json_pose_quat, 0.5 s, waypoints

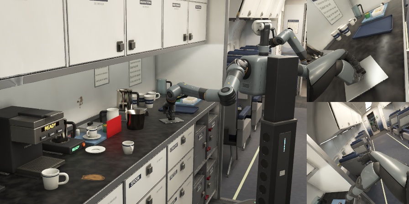R 371 -298 462, 81 43 -40, 46 -89 -2, 96, tips 17 -13 122, 29 106 123, 6 107 125, -18 107 121. L 317 525 29, -1 -13 -99, -99 13 -1, 9, tips 17 -33 124, 25 -59 125, 6 -58 125, -13 -40 66. Base. Camera -1722 1887 664, 84 -50 -21, -51 -86 0
{"right": {"position": [0.371, -0.298, 0.462], "rotation": [0.139, -0.815, -0.191, -0.530], "gripper": 0.096, "thumb": [0.017, -0.013, 0.122], "index": [0.029, 0.106, 0.123], "middle": [0.006, 0.107, 0.125], "ring": [-0.018, 0.107, 0.121]}, "left": {"position": [0.317, 0.525, 0.029], "rotation": [0.044, 0.657, -0.751, 0.045], "gripper": 0.009, "thumb": [0.017, -0.033, 0.124], "index": [0.025, -0.059, 0.125], "middle": [0.006, -0.058, 0.125], "ring": [-0.013, -0.040, 0.066]}, "base": [0.000, 0.000, 0.000]}

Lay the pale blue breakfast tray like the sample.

{"left": {"position": [0.345, 0.492, 0.080], "rotation": [0.043, 0.687, -0.724, 0.047], "gripper": 0.000, "thumb": [0.022, -0.073, 0.103], "index": [0.023, -0.038, 0.116], "middle": [0.006, -0.037, 0.114], "ring": [-0.013, -0.040, 0.060]}}
